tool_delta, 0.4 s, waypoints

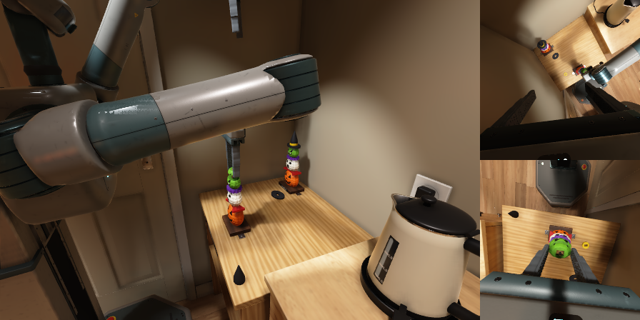R -34 331 713, 0 100 0, -33 0 95, 56. L -3 -136 913, 7 100 -1, -9 0 -100, 128. Base. Camera 577, -1 38 93, 100 3 0

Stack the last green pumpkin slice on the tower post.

R500500517500500500515 L500500500500500500500 B500500500
